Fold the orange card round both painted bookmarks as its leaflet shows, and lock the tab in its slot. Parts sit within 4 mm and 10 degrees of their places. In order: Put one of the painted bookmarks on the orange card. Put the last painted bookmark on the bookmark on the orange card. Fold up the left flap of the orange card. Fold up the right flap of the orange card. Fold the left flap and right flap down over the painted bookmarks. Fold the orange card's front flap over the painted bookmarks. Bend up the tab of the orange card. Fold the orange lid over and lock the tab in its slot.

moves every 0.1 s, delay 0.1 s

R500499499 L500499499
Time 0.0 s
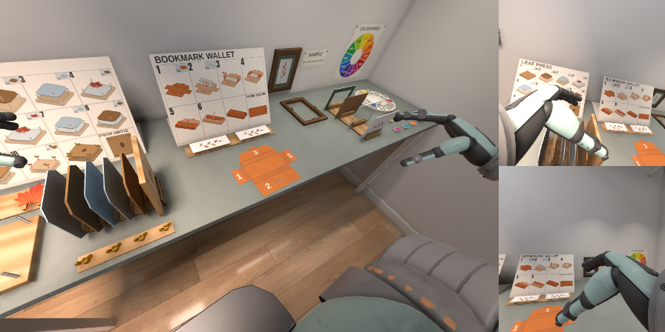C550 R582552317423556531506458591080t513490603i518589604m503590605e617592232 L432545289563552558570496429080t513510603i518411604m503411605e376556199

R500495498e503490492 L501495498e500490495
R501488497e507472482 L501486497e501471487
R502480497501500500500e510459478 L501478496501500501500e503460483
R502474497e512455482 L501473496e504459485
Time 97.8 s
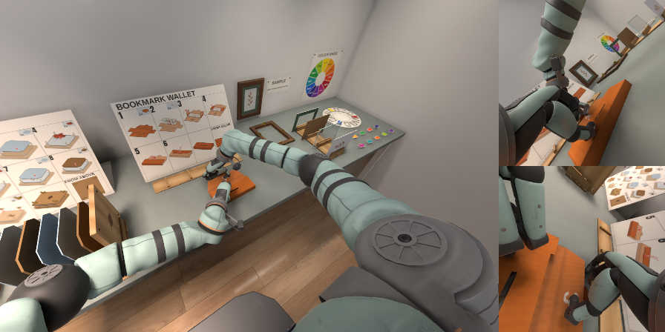C546 R477646367518598502402518491029t513510591i513568591m505537562e550586329 L488637348504581558496558419000t515477602i516473566m505470561e429592260

R504490491
R505485491
R506483491
R507483490
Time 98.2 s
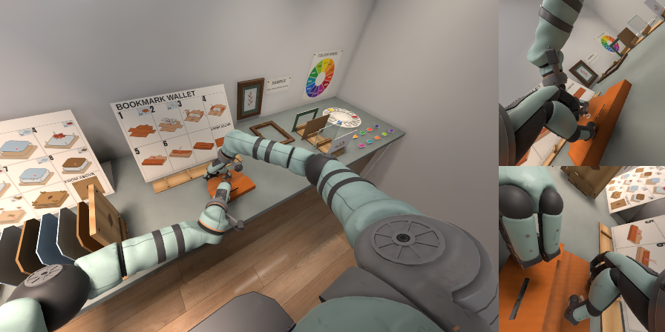C546 R479642363518598502402518491030t513510591i513569591m505537562e556584330 L488637348504581558496558419000t515477602i516473566m505470561e429592260

R509484489
R512487490
R515490491
R517494493
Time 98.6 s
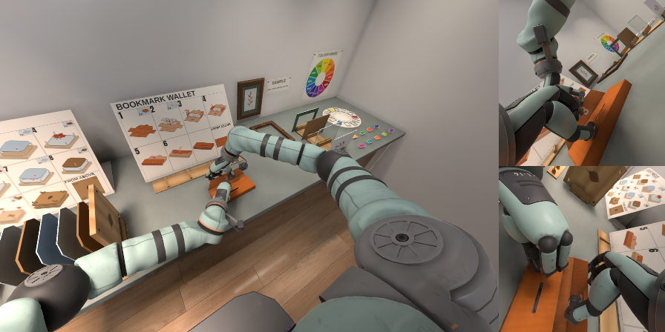C546 R483636359518598502402518492030t513510591i513570592m505537562e564581330 L488637348504581558496558419000t515477602i516473566m505470561e429592260

R519496494
R520498495
R519500496
R517501498
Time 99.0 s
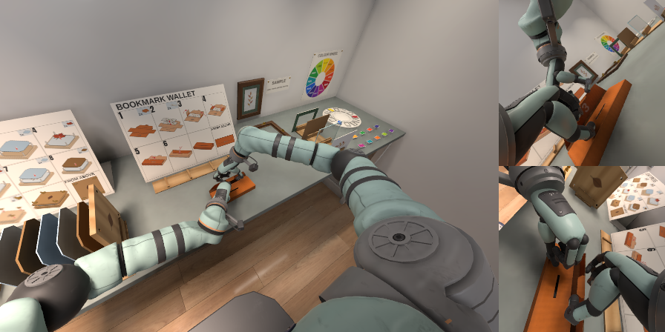C546 R492635357517598502402518491030t513510591i513570591m505537562e572580328 L488637348504581558496558419000t515477602i516473566m505470561e429592260

R516502500i501498500
R514504501 L500504499
R511504502 L501503497
R509504502i500498500 L502503496
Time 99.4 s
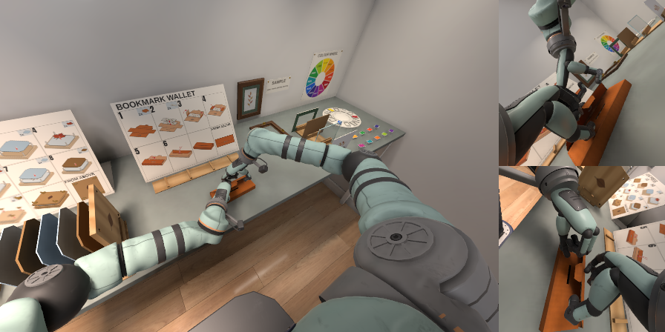C546 R498636357517598502402518491030t513510591i513569591m505537562e577580327 L488637347503581558496559419000t515476601i516473566m505470561e429592259

R509504501 L502502496
R507504499 L502501496
R505504499
Ri500499500
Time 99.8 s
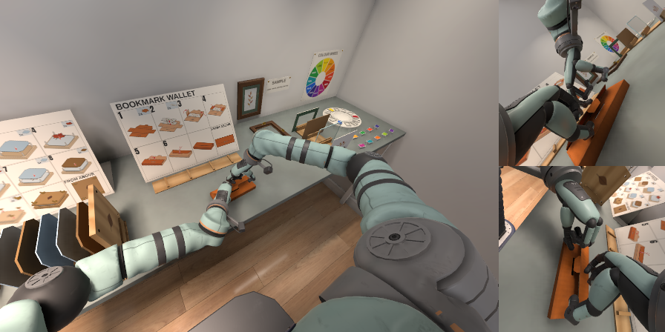C546 R501638357517598502402517491029t513510591i513568591m505537562e579580325 L489637346503581558496559419000t514475602i516473566m505470561e429593259

hold
hold
L501502498
L501502497
